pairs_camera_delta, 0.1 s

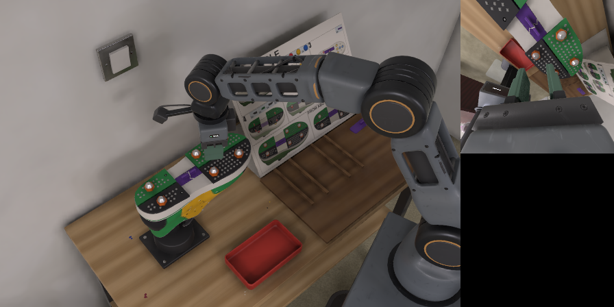R -37 -14 1083, 1 64 77, -16 -76 64, 32. Camera 1118, -1 -64 -77

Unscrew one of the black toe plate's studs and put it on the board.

position x=+0 y=+31 z=+32
